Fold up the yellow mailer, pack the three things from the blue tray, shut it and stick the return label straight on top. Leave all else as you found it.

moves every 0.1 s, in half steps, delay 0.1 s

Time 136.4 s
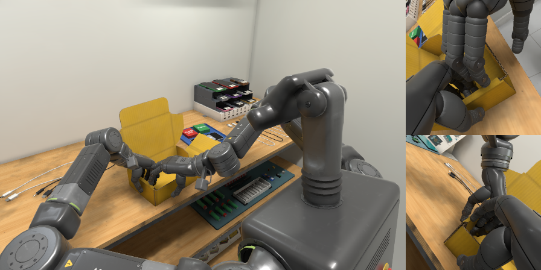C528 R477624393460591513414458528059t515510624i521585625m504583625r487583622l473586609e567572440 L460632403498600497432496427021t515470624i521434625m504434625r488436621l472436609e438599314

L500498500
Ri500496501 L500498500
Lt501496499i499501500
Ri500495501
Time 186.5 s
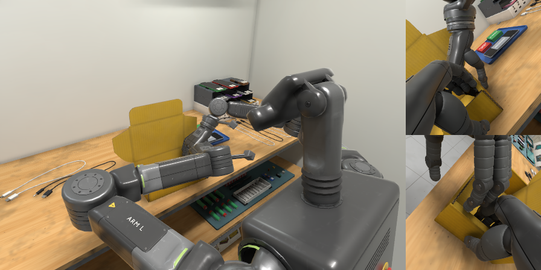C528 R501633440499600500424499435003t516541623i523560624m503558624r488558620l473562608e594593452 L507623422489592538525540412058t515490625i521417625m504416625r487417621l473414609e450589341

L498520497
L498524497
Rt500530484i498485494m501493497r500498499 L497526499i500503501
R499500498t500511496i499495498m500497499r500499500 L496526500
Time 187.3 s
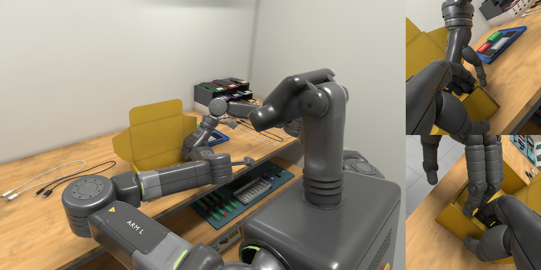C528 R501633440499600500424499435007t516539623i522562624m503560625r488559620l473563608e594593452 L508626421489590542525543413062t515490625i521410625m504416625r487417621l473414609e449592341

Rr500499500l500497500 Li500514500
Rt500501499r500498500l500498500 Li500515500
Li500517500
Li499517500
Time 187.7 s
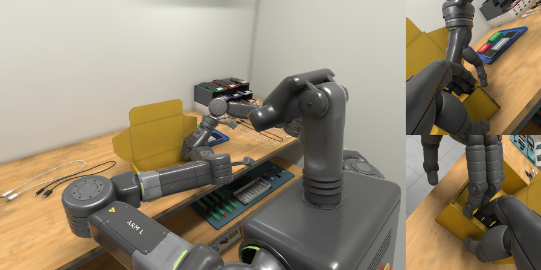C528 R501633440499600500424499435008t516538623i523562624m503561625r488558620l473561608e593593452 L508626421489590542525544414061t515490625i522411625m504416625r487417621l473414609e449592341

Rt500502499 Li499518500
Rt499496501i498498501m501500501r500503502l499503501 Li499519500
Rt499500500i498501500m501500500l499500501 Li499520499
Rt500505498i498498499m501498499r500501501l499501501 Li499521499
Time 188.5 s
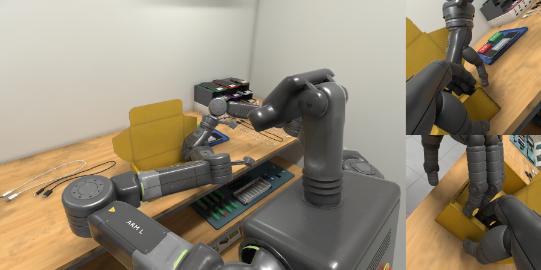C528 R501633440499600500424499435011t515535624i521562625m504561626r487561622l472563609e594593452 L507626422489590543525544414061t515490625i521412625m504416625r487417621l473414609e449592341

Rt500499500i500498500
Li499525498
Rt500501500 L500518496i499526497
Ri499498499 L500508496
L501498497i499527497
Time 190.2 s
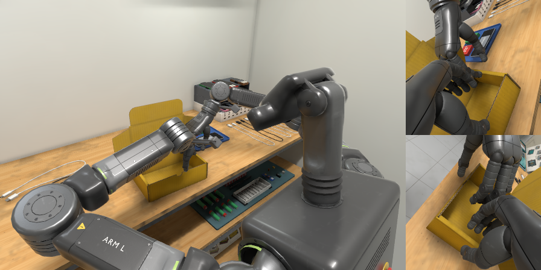C528 R502617442498600499423498436031t515524625i521570625m504570625r487571622l472572609e594586451 L492615418498598521486520403056t515489625i521418625m504417625r487417621l473415609e442584323

R584458558487532526500e617516499 L449504492481540504500
R578460563485532527500e611516492 L449508492481540504500
R564466571485532527500 L449512492479540503500
R545474582484530525500 L449514492480540505500
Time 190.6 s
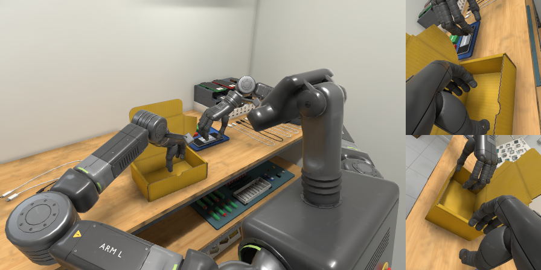C528 R515610451483598493415481451040t515520625i521574625m504575625r487575622l472576609e614588451 L484616416500599510464509407056t515489625i521418625m504417625r487417621l473415609e440586321

R528482588486530524500 L452520493480540505500
R502490587488524519500 L462536494486532504500
R472494576494514510500 L481560495491518501500e502526511
R443498558 L493580495e497534499
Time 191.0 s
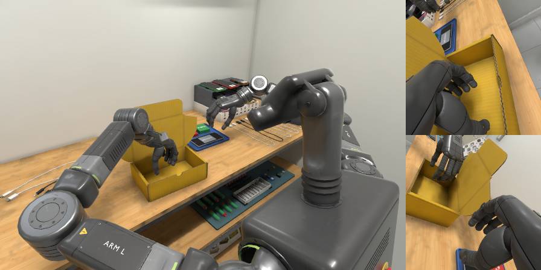C528 R520606470464593489412463472040t515519625i521574625m504575625r487575622l472576609e623592449 L474621415498600497441497419056t515489625i521418625m504417625r487417621l473415609e441589325

R422498533 L498586497e497538495
R415500505 L501578497
R419498475 L502562496
R441500465e462492501 L502540496501500502500
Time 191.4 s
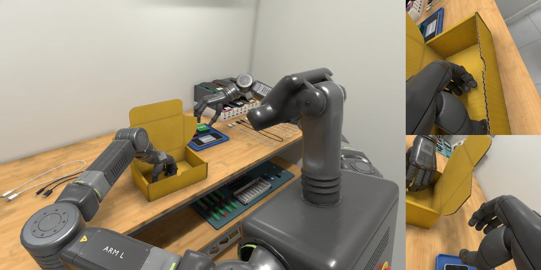C528 R505606476464593489411462473040t515519625i521574625m504575625r487575622l472576609e608591452 L474637415499600496440496420056t515489625i521418625m504418625r487417621l473415609e441596324

R469500474
L500528496
Li500498501m500498501
Li500497501
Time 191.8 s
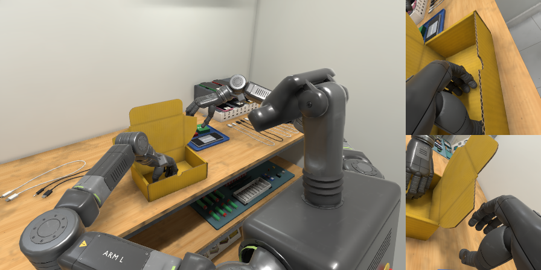C528 R500606471464593489411463473040t515519625i521574625m504575625r487575622l472576609e604590452 L474637415499600499440499420055t515489625i521420625m504420624r487417621l473415609e441598323

R501496497 Lt500499500m500497501
R512496484 Li500496501m500496502
R523496468 Li500495501
R533498453
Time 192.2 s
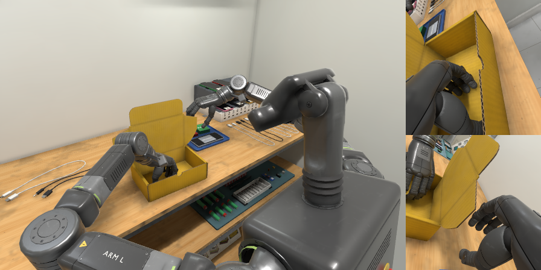C528 R501606470464593489411462473040t515519625i521574625m504575625r487575622l472576609e604591452 L474637415500600499440499420055t515489625i521420625m504420625r487417621l473415609e441598323

R533498442500502500500 Lm500495502
R522498434500512500500 Lt500498500i500494501
R508498431500524500500i501500500 Lm500494502
R493498428500532500500e538470490 Li500493501
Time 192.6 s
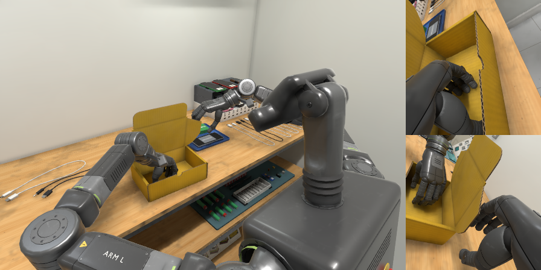C528 R506606461464593491411462475040t515519625i520574625m504575625r487575622l472576609e615591451 L474637415500600500440500420054t515489625i521420625m504420625r487417621l473415609e440598323

R483498431500538500500e526458489 Lm500493502
R472496440498540501500i501504500 Lt499500500i500492501
R464496449498542501500
R455496459500540500500 Lt500501500i500492501m500493502
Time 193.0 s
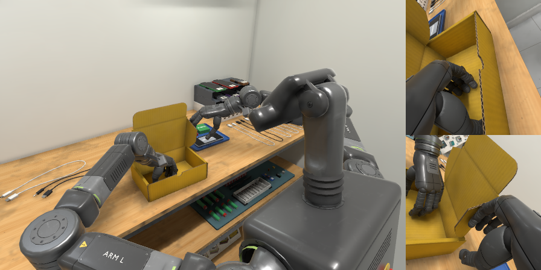C528 R503606448462593500407462501039t515519625i521572625m504575625r487575622l472576609e621585449 L474637415500600500440500420053t515488625i521420625m504419625r487417621l473415609e440599323

R454496469500538500500i501504501 Li500491501
R464498477502524499500 Li500491500m500492501
Ri500501500
R495500499502504499500i500498500m501501501 Li500491500
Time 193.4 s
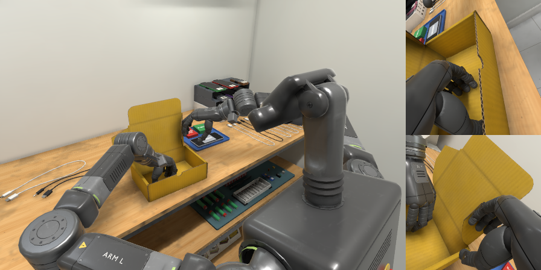C528 R496606443463593508410462520041t515519625i521577626m504573625r487575622l472576609e614578449 L474637415500600500440500420055t515488625i521418626m504417625r487417621l473415609e440599323

hold
R498500501500500500500m500502501
hold
hold
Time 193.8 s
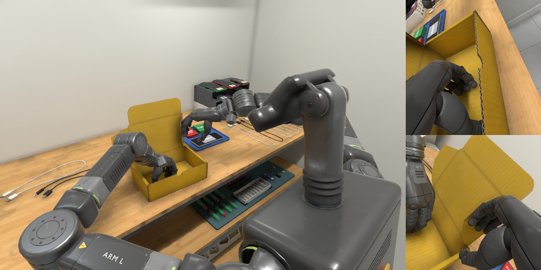C528 R496606443463593509410462521040t515519625i521575626m504573625r487575622l472576609e613578449 L474637415500600500440500420056t515488625i521418626m504417625r487417621l473415609e440599323

R524500509500492500500 L501506497
R549500518500484500500e558510492 L501484497
R572498528500484496500m500503500 L502454496
R579494526499486494500m500500499 L505426497i500501499m500498501
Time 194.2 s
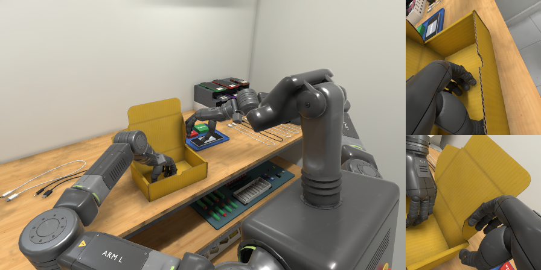C528 R501607445463593506409462516040t515519625i521574626m504575626r487575622l472576609e618580449 L473636415499600497440497420062t515488625i521411626m504412626r487417621l473415609e441598323

R582492494499492494500 L503410494i500506500m500504500
R575496466m500499500 L497414490500500500500t500497500i500499500m500502499r500503500l500502500e505456504
R548498463 L470428480506500494500t500496500i500502500m500507499r500505500l500505500
R521500481 L439446466511500491500t500496500i500508500m500511499r500505500
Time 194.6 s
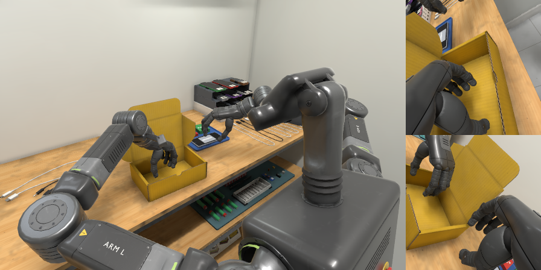C528 R516606444465594504407465512040t515519625i521574626m504575625r487575622l472576609e631582445 L473620414498600497440496420059t515487625i521413626m504414626r487419621l473417609e441590325

R501502495 L416462454516500488500t500496500i500510500r500505500l500504500
R493502492501498497500t500498500i500502500m500502500r500502500l500503500 L411472445516500488500t500496500i500510500m500505500l500504500
R482502462502488487500t500492500i500508500m500507500r500508500l500508500 L412476444515500487500m500502500e484518433
R468504428501478478500m500507500e436464516 L413478446515500487500t500496499i500503499m500502499e489516437
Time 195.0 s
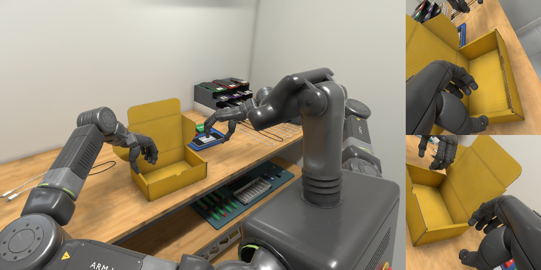C528 R517606442466594504407466511042t515518625i521575626m504576625r487576622l472578609e634583444 L458613406506600507440509420043t515482625i521424626m504424625r487425622l473422609e438591314

R447516413503470473500e404458521 L409480451518500487500t501486498i500506499m500505499
R432530419504470470500e382460520 L406482457518500487500t499500500i500500499m500501500
R418544439504468470500e367472517 L403484468516500488500t499503501i500499501m500499501
R408546461502468471500 L404484482515500487500i500497501
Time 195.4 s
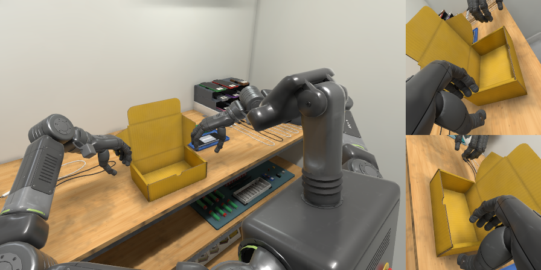C528 R507610427483599501402483492055t515512625i521582626m504582625r487583622l472584609e618576448 L441609398514597519442523422034t515476624i521428625m504427625r487425622l473423609e436594303

R403546489502470471500 L404484502515500487500
R406544506503472473500 L409484522516500488500t500501500
R438558508502480483500 L426490547
R474574503e459530501 L450496566503500498500
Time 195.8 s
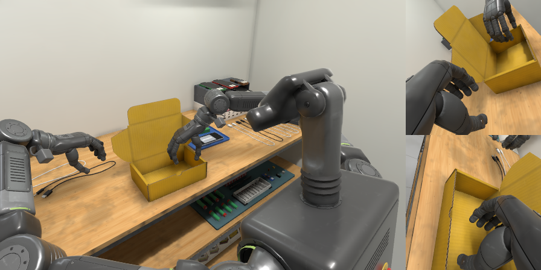C528 R490619425502600501404502473056t515511625i521582626m504582625r487583622l472584609e591575448 L423606399522593529444536425040t515480625i521426626m504426625r487425622l473423609e437596308

R501584502 L482498582
R505580501 L512498585
R503570498 L540500574
R501554497 L557500559
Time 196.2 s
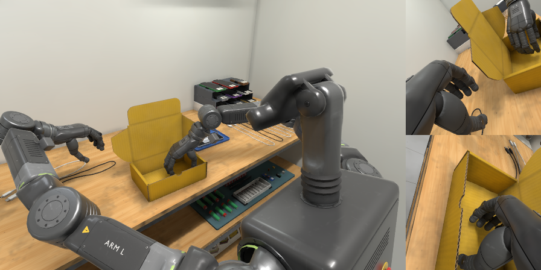C528 R488635425503600501404503471056t515511625i521582626m504582625r487583622l472584609e586581449 L420606414523593529444537426040t515481625i521426626m504426625r487425622l473423609e443590329

R502528499 L546500531
L523500512
Ri500503500m500502500
hold
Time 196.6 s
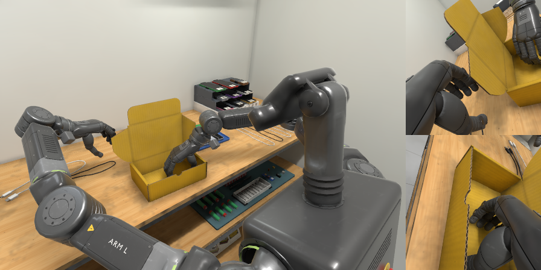C528 R488637425500600500404500471054t515511624i521580625m504581625r487583622l472584609e586584449 L427606420522593529444536425040t515481625i521426626m504426626r487425622l473423609e445591332

Ri499504501m500503501
hold
Ri499505501
Ri499506501m500503501 L501496502
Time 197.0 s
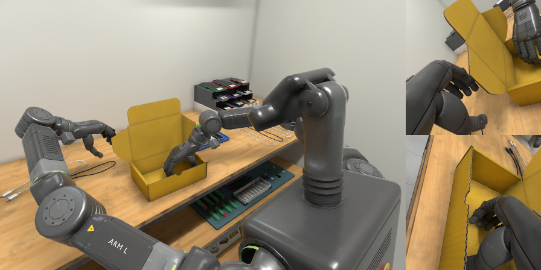C528 R488637425500600500404500471054t515511624i521580625m504581625r487583622l472584609e586584449 L427607420522593529444537425040t515481625i521426626m504426626r487425622l473423609e445591332

Rm500504501
Ri499507501
hold
Ri500508500
R503524501
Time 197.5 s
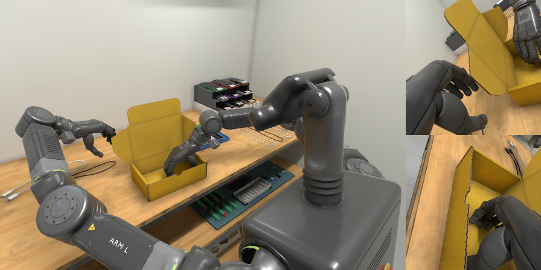C528 R488637425500600500404500471054t515511624i521580625m504582625r487583622l472584609e586584450 L427607420522593529444537425040t515481625i521426626m504426626r487425622l473423609e445591333

L506498490e489502474
Ri499509500 L517496469500496500500e472514435
L529498451
Rm500504502 L540498442
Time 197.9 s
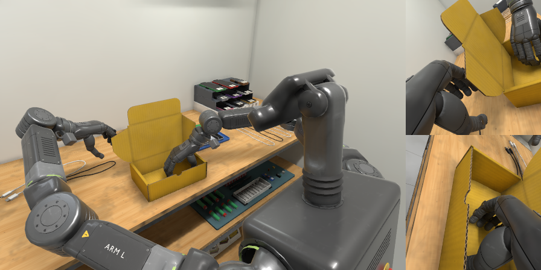C528 R488637425500600500404500470055t515511624i521580625m504582625r487583622l472584609e586584450 L428607418522593529445536425040t515481625i521426626m504426626r487425622l473423609e442592328

Ri499510501 L550502450500494500500
L560502463500482500500
Ri500510501 L568502477500472500500
Ri500509500m500505501 L569500488500464500500i501499500e491494424
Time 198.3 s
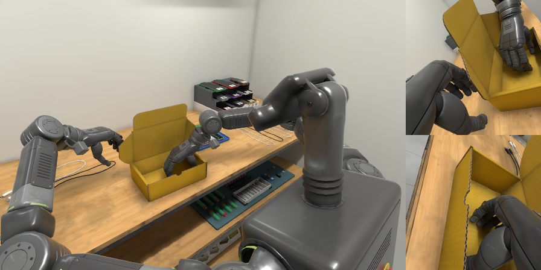C528 R488637425500600500404500470055t515511624i521582626m504581625r487583622l472584609e586584450 L436607409520593530450536422039t515481625i520427626m504426626r487425622l473423609e437597310

L568500502502460499500e495482443
Rm500505501 L563498512502460499500i502497500
Rt500505500i500501500m500500501 L558498524500460500500
Rt501512499i500495500m500497500 L550496531500460500500i502496500
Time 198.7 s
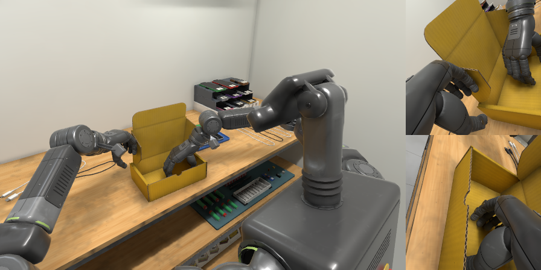C528 R487637425500600500404500471059t515511624i521587626m505583625r487583622l472584609e586585450 L449607409511593535474536411039t515481625i521427625m504426625r487425622l473423609e436595298

Rt501520497i500490499m500495499 L541498532501468502500i500498500
Rt501521497i500489499m500495499 L524496521501482502500i499500500
Rt501510499i500490500m500497500 Li499501500m500498500
Rt500497501m500500501
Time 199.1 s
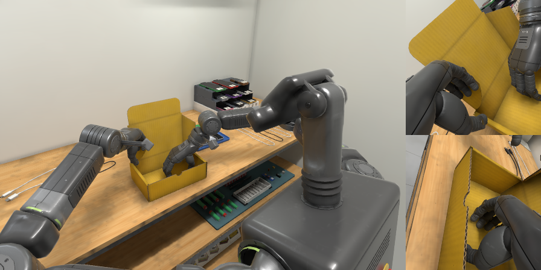C528 R487637425500600500404500471037t516529622i521584625m505578624r487583622l472584609e586585450 L455607413504593537491537408040t515481625i521425625m504427625r487425622l473423609e436591299

Rt499481502i500497501m499505501
Rm499506501 Lm501497500
Rt499482501m499506501
Rt499485501i500495501m500505501
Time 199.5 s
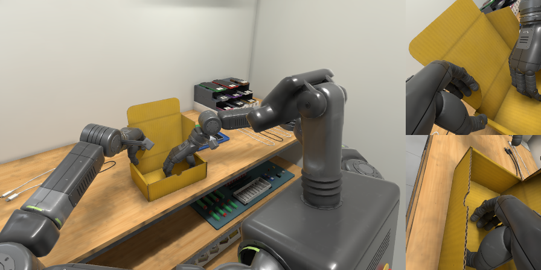C528 R487637425500600500404500471050t515518624i521585625m504581625r487583622l472584609e586585450 L455607413504593537491537408040t515481625i521425625m504427625r487425622l473423609e436590299

Rt499488500
Rt500491500i501494500 Lm500497500
Rt500498500i501493500m500504501
Rt501505500i500492500
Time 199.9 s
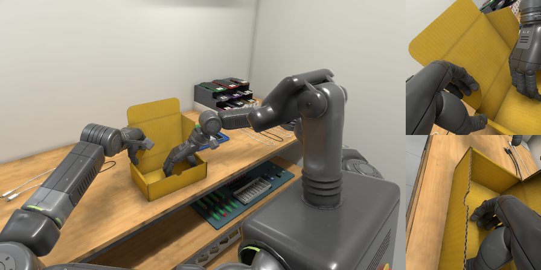C528 R487637425499600500404499471064t515504624i521586625m504582625r487583622l472584609e586585450 L455607413504593537490537407040t515481625i521425625m504426625r487425622l473423609e436590299

R510522501t500507500 Lm500497501
R504508500t500508500i500491500 L492500486500506500500
R499488498t500507500i500490500 L478500466500512500500
R500460500e486474492 L458500448498516501500
R504430500t500500501e499458491 L449496439494514501500
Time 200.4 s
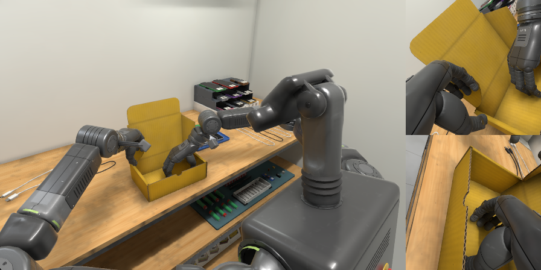C528 R487637425500600500404500471057t515511624i521584625m504583625r487583622l472584609e585584449 L454607412505593536488537408041t515481625i521425625m504424625r487425622l473423609e436592296

R512410500t500499500i500503500m500498500 L467496427494510501500m500502500
R517412502t500498500i500506500m500497499 L499500415
R541424504501510502500t500499500 L520494403494496501500
R580440502500522504500 L522482397488486500500e519484413
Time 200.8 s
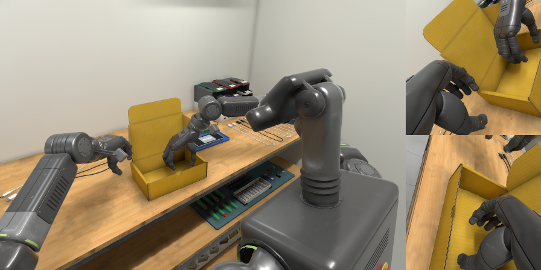C528 R488623425503600501404503471055t515512624i521579625m504584626r487583622l472584609e586577448 L447607397507594533481534408040t515481625i521426625m504425626r487425622l473423609e437593285

R611450501500530504500 L519468392484480500500
R622454499499532505500 L519464392482478501500
R619456498499532505500e624484486 L516466392482478501500
R617456499499534505500 L513468391484476500500
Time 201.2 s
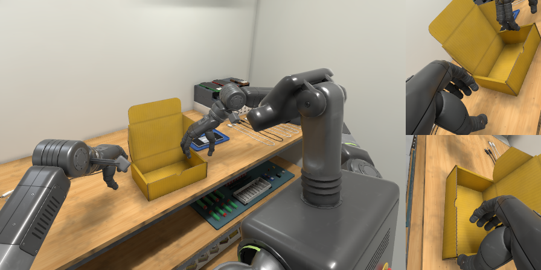C528 R506612425500600501401500487056t515511624i521582625m504583625r487583622l472584609e605572448 L450603377503596526491526404040t515481625i521426625m504425626r487425622l473423609e441591269

R617456499500534504500 L513468391484476500500
R619454498500534504500 L515466390484476500500
R619454498500534504500 L515466390481478499500
R619454498499532505500 L514468393481478499500
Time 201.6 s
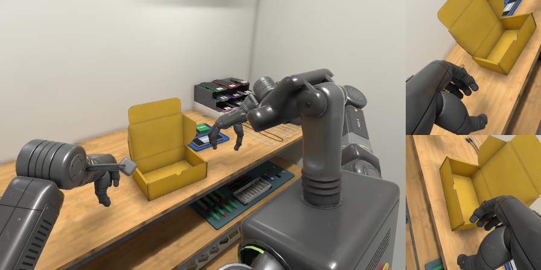C528 R528604425496600502401495509056t515511625i521582625m504583625r487583622l472584609e629572443 L452597355500599517506517402040t515481625i521426625m504425626r487425622l473423609e447591255

R617454499500532504500 L510476421487484501500
R617456499500532504500 L506486458
R589466497499524503500 L501494490497498499500
R546484499498512501500
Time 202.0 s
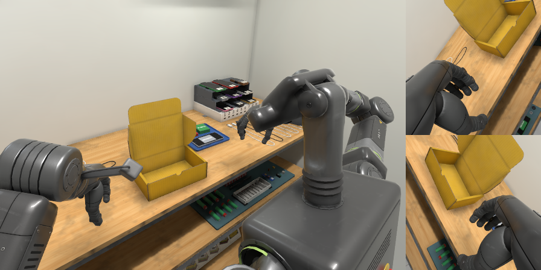C528 R550595425492600503405491531056t515511625i521582625m504583625r487583622l472584609e648579436 L454593339498600509517509402040t515481625i521426625m504425626r487425622l473423609e452592249

hold
hold
hold
R500498500 B502499502
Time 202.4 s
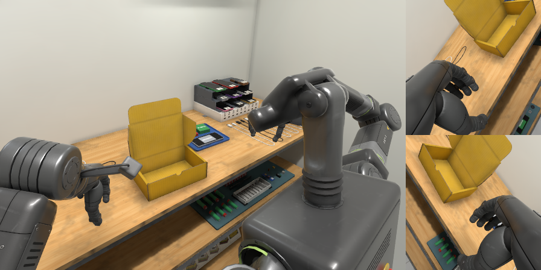C528 R556593425491600503407491536056t515511625i521582625m504583625r487583622l472584609e651582434 L454593340499600508517508402040t515481625i521426625m504425626r487425622l473423609e451592249

B509497513
B521493531
B533490549
B541488560
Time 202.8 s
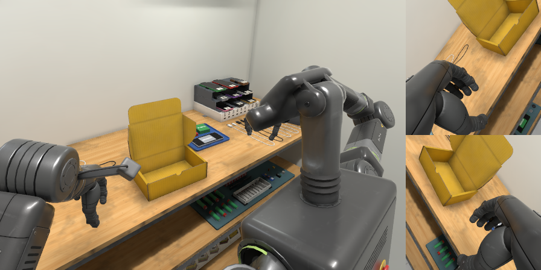C528 R553593426491600503406490534056t515511625i521582625m504583625r487583622l472584609e645581440 L453592338498600508519508402040t515481625i521426625m504425626r487425622l473423609e452592248

B543488562
B540489556
B530491544
B516495525
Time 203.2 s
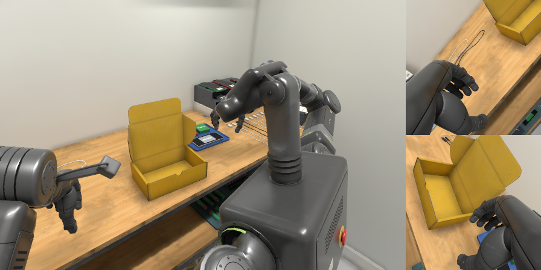C528 R523594439491600501402491515056t515511625i521582625m504583625r487583622l472584609e615581467 L442593334497600507537508408040t515481625i521426625m504425626r487425622l473423609e458592244

hold
hold
hold
hold
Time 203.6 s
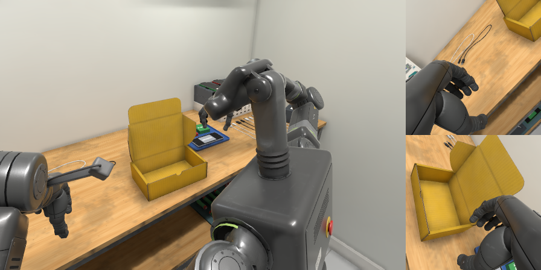C528 R517593439491600501401491511056t515511625i521582625m504583625r487583622l472584609e607581472 L440592331496600507541508409040t515481625i521426625m504425626r487425622l473423609e460592243

L496502505
hold
hold
hold
